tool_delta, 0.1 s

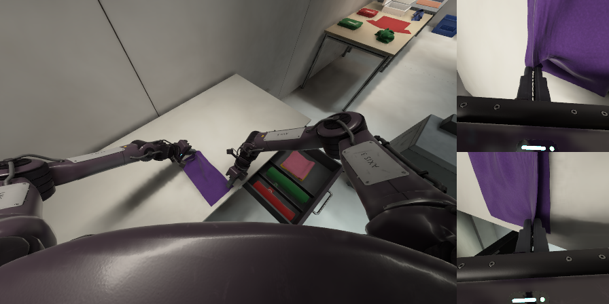R 5 740 267, -41 82 -41, 58 58 57, 2. L -185 706 437, 46 76 45, -63 64 -43, 2. Base. Head 0 58. Camera 1641, 0 85 53, 100 0 0

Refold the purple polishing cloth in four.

R500500500500500500501 L499501504509498494501 B500500500 E500500
